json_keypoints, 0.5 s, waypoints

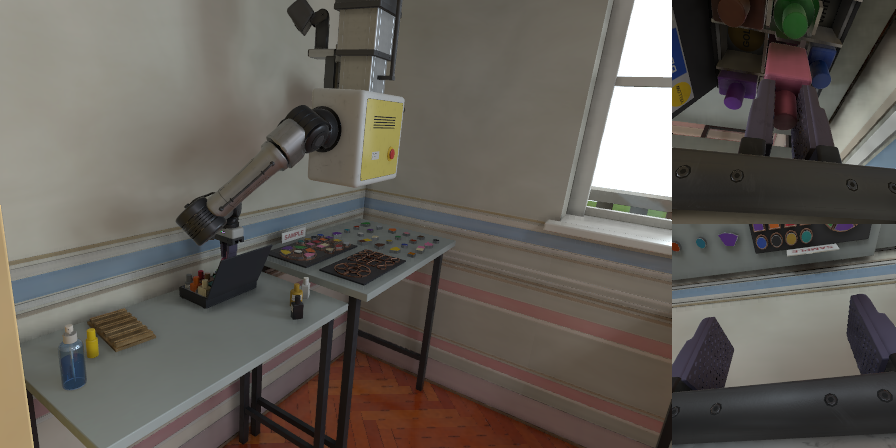R 281 -300 1420, 0 0 -100, 0 100 0, 94. L 373 188 961, 0 -1 -100, 100 -4 0, 17. Base. Camera -643 1210 1476, 48 -84 -26, -85 -52 7
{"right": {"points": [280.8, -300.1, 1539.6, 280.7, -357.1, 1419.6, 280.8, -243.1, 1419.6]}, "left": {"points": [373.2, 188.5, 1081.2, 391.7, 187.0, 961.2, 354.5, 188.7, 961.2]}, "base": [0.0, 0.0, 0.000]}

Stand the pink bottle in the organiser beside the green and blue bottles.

{"right": {"points": [280.6, -300.2, 1539.3, 280.4, -357.2, 1419.4, 280.6, -243.2, 1419.3]}, "left": {"points": [372.5, 189.1, 1028.2, 382.8, 187.9, 908.2, 362.1, 188.8, 908.2]}, "base": [-0.1, 0.0, 0.000]}
